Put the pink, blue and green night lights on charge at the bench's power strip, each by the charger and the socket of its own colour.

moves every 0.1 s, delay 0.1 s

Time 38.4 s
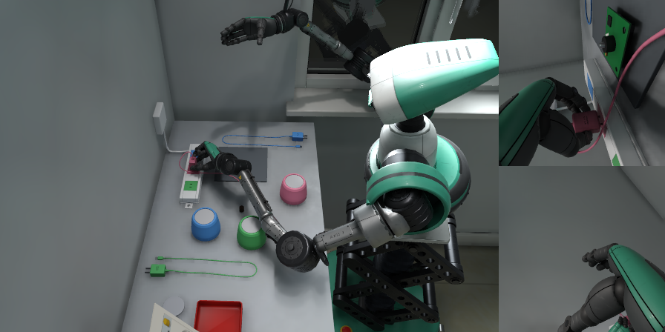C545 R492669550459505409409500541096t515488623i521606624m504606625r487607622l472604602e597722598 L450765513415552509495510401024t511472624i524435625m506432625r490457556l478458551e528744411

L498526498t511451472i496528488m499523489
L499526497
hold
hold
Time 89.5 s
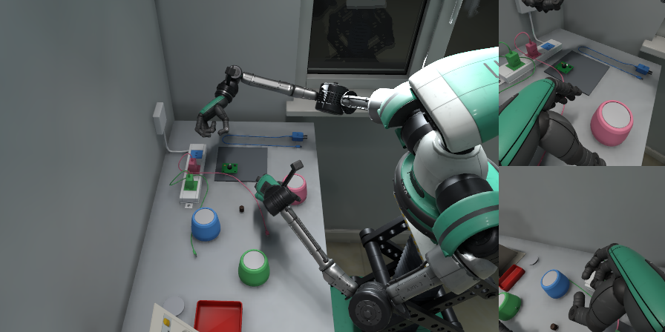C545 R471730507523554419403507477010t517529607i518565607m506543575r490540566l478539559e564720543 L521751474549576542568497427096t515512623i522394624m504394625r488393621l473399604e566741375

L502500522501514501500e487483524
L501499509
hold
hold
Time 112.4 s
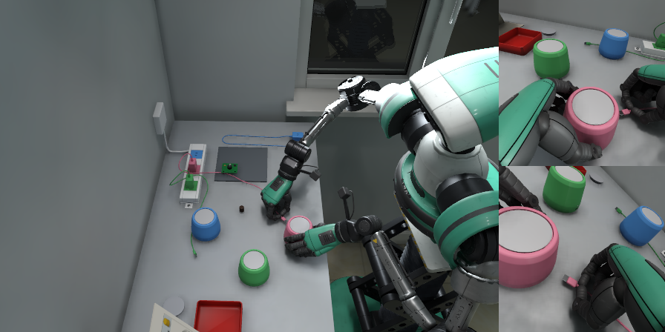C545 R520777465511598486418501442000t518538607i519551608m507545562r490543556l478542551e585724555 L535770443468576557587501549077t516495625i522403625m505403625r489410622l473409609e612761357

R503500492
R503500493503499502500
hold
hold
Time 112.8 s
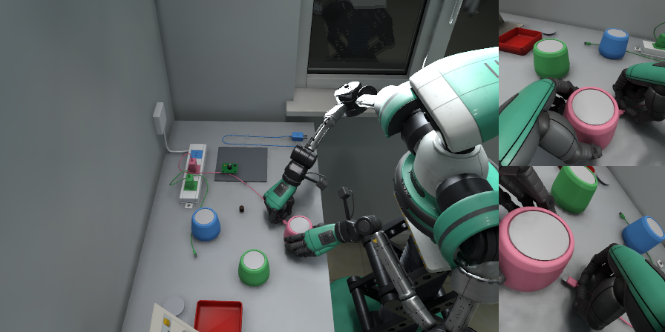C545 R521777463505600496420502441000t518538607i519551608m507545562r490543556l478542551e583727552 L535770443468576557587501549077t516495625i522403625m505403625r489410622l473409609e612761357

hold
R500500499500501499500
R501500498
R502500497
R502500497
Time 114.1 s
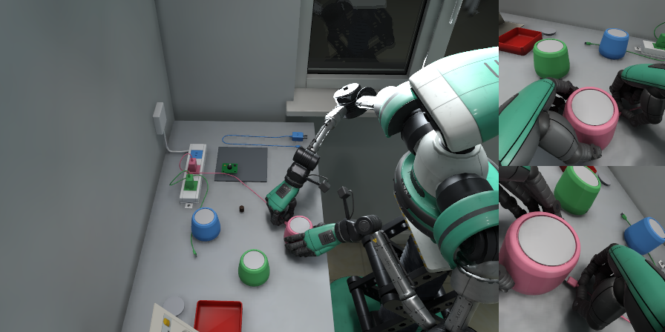C545 R523777461506600496419502442000t517539607i519551608m507545562r490543556l478542551e582728551 L535770443468576556587501549077t515496625i522403625m504403625r488410622l473409609e612761357

Rt505528477i507474475
R503498495t505528476 L500508503
R504498494 L499508504
R507498491 L498508506
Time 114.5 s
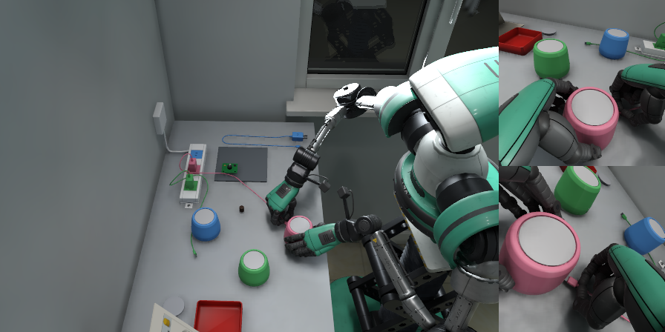C545 R523777461506600496419502442000t517539607i519552609m507545562r490543556l478542551e582728551 L535770443468576556587501549077t515496625i522403625m504403625r488410622l473409609e612761357

R510499488 L498508507t504448486i499531499m500516499r500507500
R512499486 L497508508
R512499486 L497508509
R511499487t506528475i507473473 L497508509
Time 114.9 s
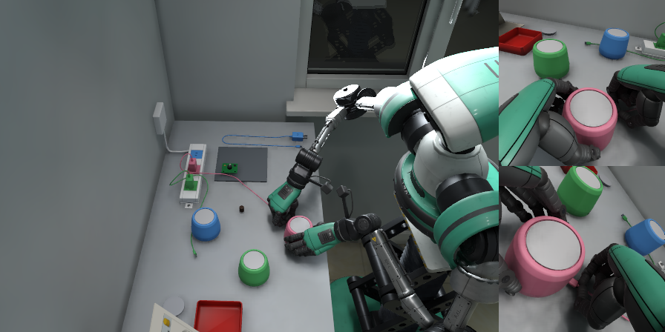C545 R524777460505600497418502442000t516540607i519552609m507545562r490543556l478542551e582729551 L535770444468577556587500550078t513496624i521404625m503404625r487411622l473409609e611761358

R509499488498499499500
R505500493e498499500 L499509505
R500500497 L501509502
R497500501 L501509500
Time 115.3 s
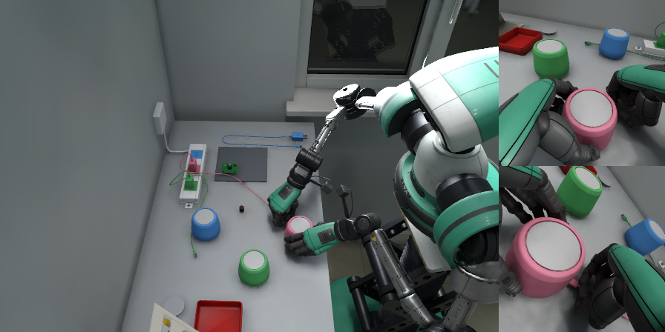C545 R524777460506600496418502442000t515540607i519553609m507545562r490543556l478542551e582729551 L535770444468576556587500549077t514496624i521404625m503404625r487410622l473409609e611761358

R495500503 L501509500
R495500504
Rt507526478i507474476 Lr500505500
Rt507528475i507472473
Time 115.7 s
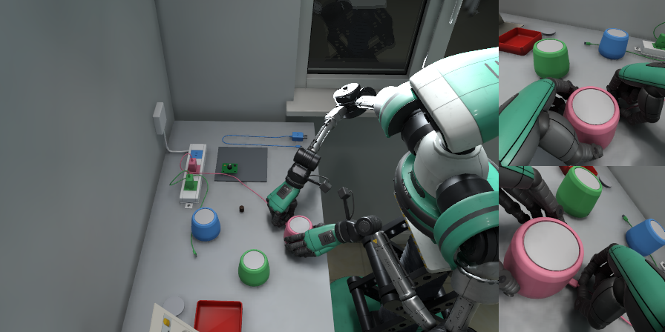C545 R523777460506600495419502441000t516540607i519552609m507545562r490543556l478542551e582728551 L535770443467576557587501549077t518496624i523403625m505404625r488411622l473409609e612761357

Lt500448486r500504500
L501507500
L501504500
Rt507528476 L501501500t498460493i498524501m500512500r500504500
Rt505521484i505479481m500500503r500499502l501500501 Lt499486500i499508501m500504500r500501500
Rt503506494i501496493m500499506r500498506l501498505 L501501500t500501500i500499500m500499500r500499500
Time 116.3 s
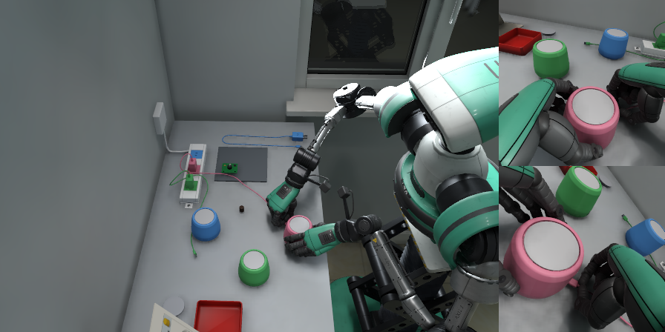C545 R523777460506600495419502441000t516540607i519552609m507545562r490543556l478542551e582728551 L535770444468576556587501549078t518496624i522403625m505403625r488411621l473409609e612761358

Rt502493499i499509498m500497509l501498508 Lt500501500m500499500r500499500l500499499
Rt502490500i499511499m500500504l501498506 Lt500501500i500499500m500498500r500498500l500498499
Rt501489502i499511502m499500502r500498504l500499504 Lt500501500i500498500m500498500r500497500l500496499
Rt500495501i499504501m499500502 Lt500504499i500495500m500495500r500494500l499493497
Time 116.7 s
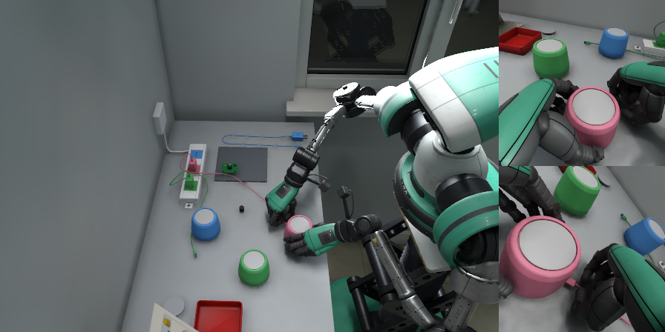C545 R523777461506600495419502442004t518533606i518561607m507543570r490541562l479539558e582728551 L535770443468577556587500549083t518499624i523400625m505401625r488409621l473410609e612761358

Rt499500500m500500504r500500502 Lt498511499i499494499m500493500r500490500l499490495
Rt500501499i500499500r500501501 Lt498514498r500487500l499489495
Rr500501501l501500500 Lt498510499m499497500l500494497
Li499500500
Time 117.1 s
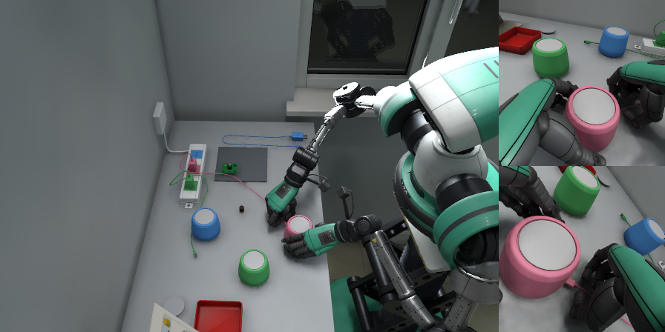C545 R522777461506600495419502442007t517531606i518563608m507543574r490540565l478539559e582728551 L536770443469577556587500548096t516511623i522394624m505394625r488396622l472397603e612761358

Rr500500501 Lt499500500l500499499
hold
Ll500499500
Ll500501501
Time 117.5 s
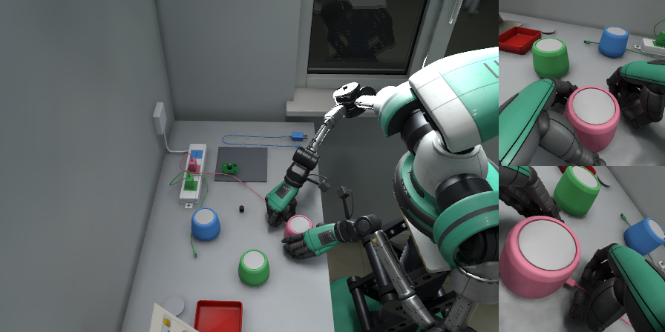C545 R522777461506600495419502442007t518531606i518563608m507543574r490540566l479539559e582728551 L536770443469577556588500548096t515512623i521394624m504394625r488394622l472396602e612761358

Ll500501501
Ll500499500
hold
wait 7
R499496501t500498500i500502500 L502494496e498498496
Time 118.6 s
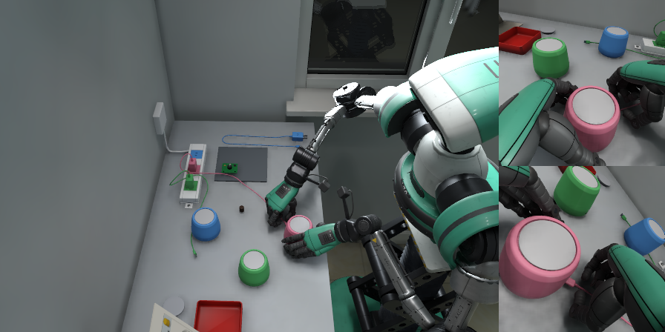C545 R522777461506600495419502442007t518531606i518563608m507543574r490540566l479539559e582728551 L536770444469577556588500548096t515512623i521394624m504394625r488394622l472397603e612761358

R498492504499500499500 L504487492e498496493
R494485509495500495500 L507477487e499496491
R491480514490501491500 L507470485e498496493
R486473520483503489500 L501466487500497498500e489500504
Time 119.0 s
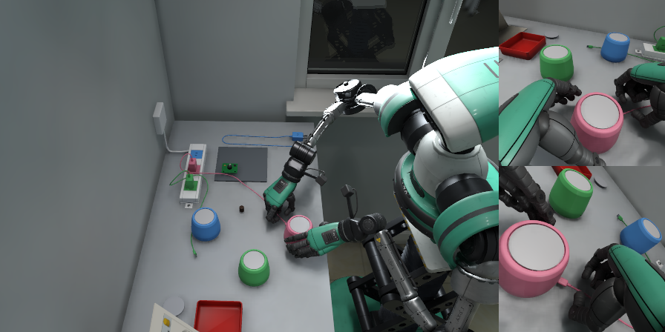C545 R521773463510599491419503442010t518529606i518565608m507543574r490540566l479539559e582725553 L538764440469577556587500548096t515512623i521394624m504394625r488394622l472397603e611760355

R481467525479507488500 L491465494500493496500e477504523
R474460531480512490500 L472470506501487492500e460506548
R470456535485516491500 L455478516501484490500
R468455538488517492500 L443484520500490492500
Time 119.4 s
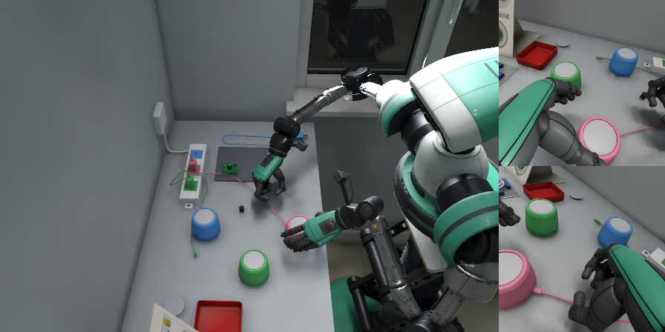C545 R513758473521591464413501452010t518529606i518565608m507543574r490540566l479539559e586716559 L531751439468578553580493559096t515512623i521394624m504394625r488394622l472397603e603761363

R467456539489517492500 L438489517500500496500e452482527
R467458541490516493500 L435493511500512501500e450471489
R466461543490514495500 L433496506500521505500e452462465
R466466546490511496500 L432499501501524507500e463465468
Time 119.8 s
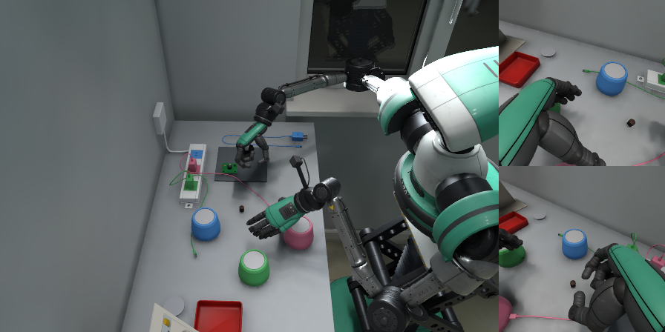C545 R499740489519582446404505473010t518529606i518565608m507543574r490540566l479539559e588709561 L506747446474580554583490556096t515512623i521394624m504394625r488393622l472397603e582755376

R466471549489509497500 L432501499502523507500e474472483
R467481553488507499500 L433505495501520506500
R468489556487505502500 L435508492501517506500
R474497548489503503500 L446510490501512506500
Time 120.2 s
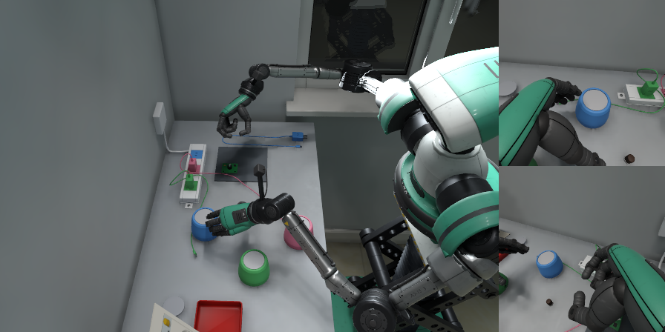C545 R485729509514571431401504484010t518529606i518565608m507543574r490540566l479539559e585709560 L479748445486578561596496527096t515512623i521394624m504394625r488393622l472397603e569742368

R481498535492502503500 L460508491502508505500
R490499518 L479504494
L493502496
R501500500500500500500
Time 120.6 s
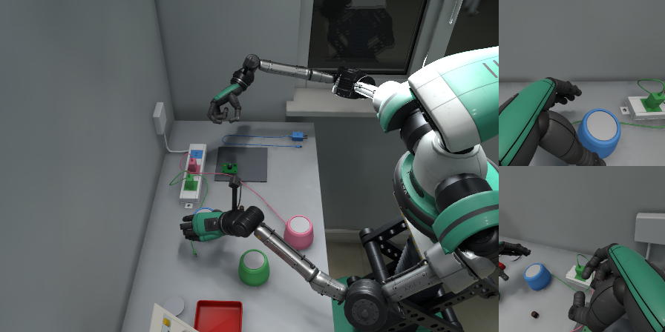C545 R478728521511565424401499486010t518529606i518565608m507543574r490540566l479539559e580714557 L465751443490577564599499517096t515512623i521394624m504394625r488393622l472397603e564736371

hold
R500500500
hold
hold
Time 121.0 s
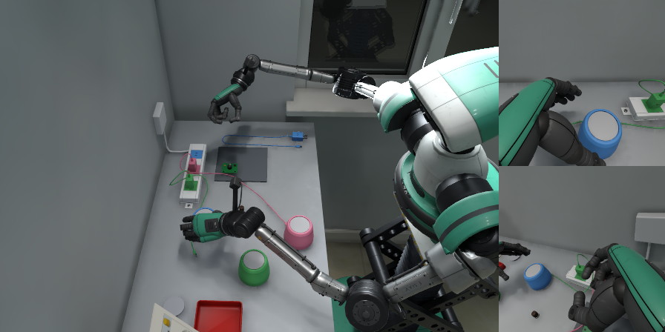C545 R478728521511564424401499486010t518529606i518565608m507543574r490540566l479539559e580714556 L465751443489576563598500518096t515512623i521394624m504394625r488393622l472397603e564736370

hold
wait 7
L498508503
L496517507
L496527511
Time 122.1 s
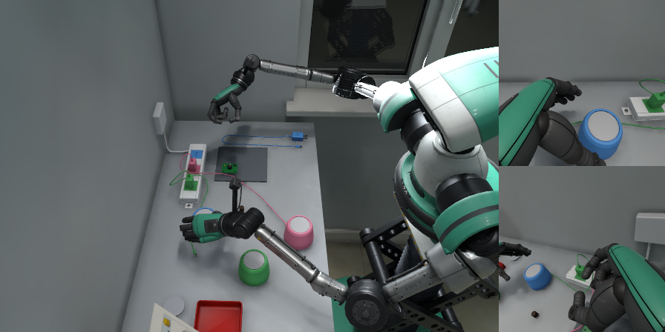C545 R479728521511565424401499486010t518529606i518565608m507543574r490540566l479539559e580714556 L465753443489576563598500518096t515512623i521394624m504394625r488393622l472397603e564737371

L496530514
L497530514
L497525513
L498519510
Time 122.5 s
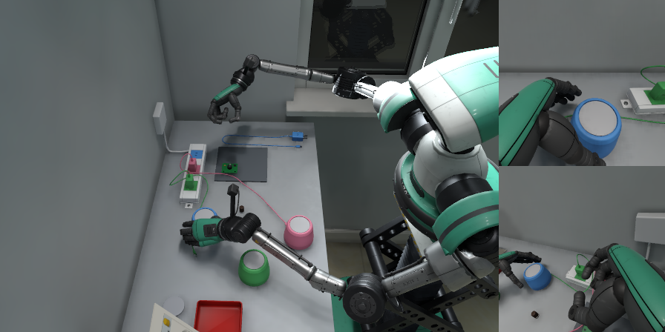C545 R478729521511565424401500486010t518529606i518565608m507543574r490540566l479539559e580714556 L463765449489576563598500517096t515512623i521394624m504394625r488393622l472397603e564739376

L499514507
L500507504
hold
L500500500
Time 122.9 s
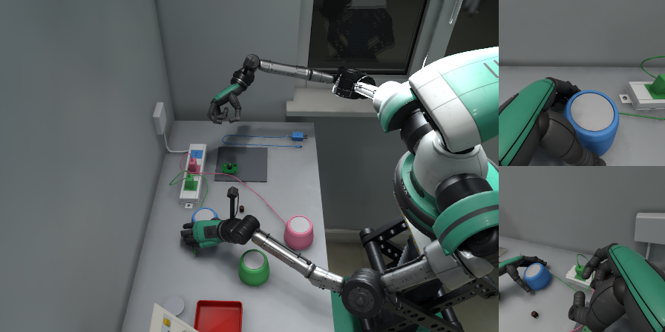C545 R478729521511565424401500486010t518529606i518565608m507543574r490540566l479539559e580714556 L463770451489576563598500517096t515512623i521394624m504394625r488393622l472397603e565739380

Lt500491501i500507501m500503500r500503500l500503502
Lt500489501i500510501m500505500r500505500l500504502
Lt500490501i500508501m500506500r500505500l500504502
Li500507500m500506500r500505500l500505502
Lt500499500i500506500m500506500r500505500l500505502
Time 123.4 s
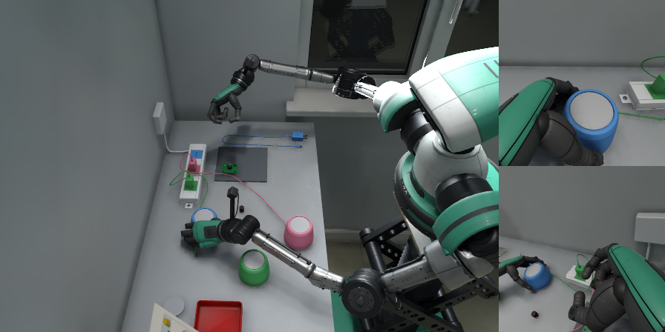C545 R478729521511564424401500486010t518529606i518565608m507543574r490540566l479539559e580714556 L463770451489576563598500517087t515503624i521404625m504398625r488398622l473402606e565739380

Li500501500m500506500r500505500l500505502
Lm500505500r500505500l499506501
Lm500505500r500505500l499504500
Lt500488501i500507501m500502500r500507500l499498499
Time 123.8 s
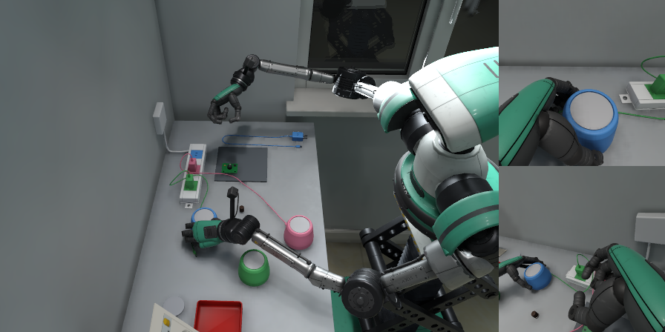C545 R478729521511564424401500486010t518529606i518565608m507543574r490540566l479539559e580714556 L463770451489576563598500517083t515503624i521405625m504405625r488405622l473412610e565739380

Lt501468499i500517501m500507500
Lt503450493i499526499m500513499
Lt504446490i499530498m500516499
Lt503447489i499531498m501517499r500507500l500497499
